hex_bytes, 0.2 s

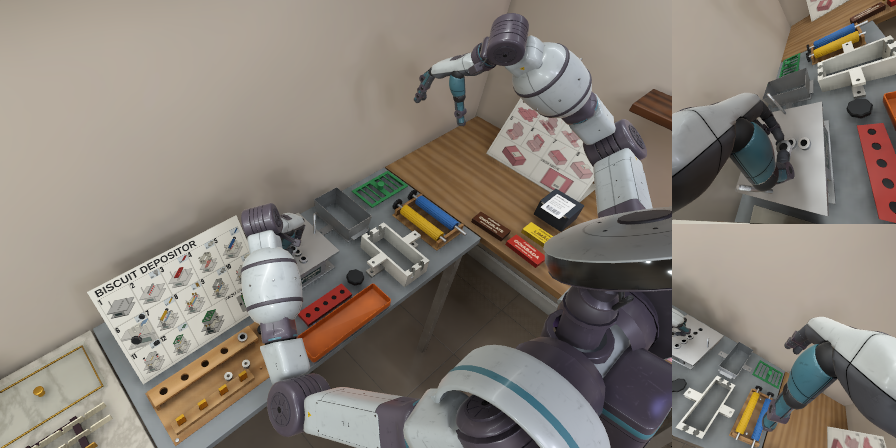R 304 655 1052, 0 100 0, -66 0 76, 119, tips 21 -14 152, 30 130 154, 6 130 155. L -92 1061 889, 0 100 0, -37 0 -93, 9, tips 24 -38 133, 26 -79 136, 9 -55 80. Base. Camera 2052, 3 73 68, 100 -4 0

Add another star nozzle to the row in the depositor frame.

80080080080080080000080080080080080080080080080067665E80D80180184EFFF8007F380080D80D7F380080180F800800800
